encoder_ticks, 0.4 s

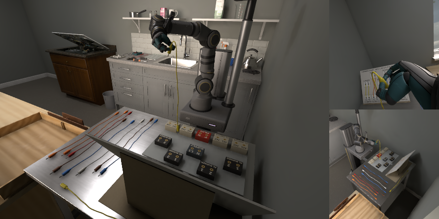R joints 66 -5 30 89 68 75 -5, 470 -33 520, 21 86 -47, 97 -24 0, 1, tips 15 30 90, 16 48 91, 5 38 53. Torso joints 548. Base. Camera 1023 229 621, -78 -40 -49, -47 88 1
2796,1987,2388,3060,2825,2901,1989,1,15,30,90,16,48,91,5,38,53,548,0,0,2048

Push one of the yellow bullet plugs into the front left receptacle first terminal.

2779,1881,2368,3322,2919,2883,1815,0,17,43,83,18,35,82,5,38,53,548,0,0,2048
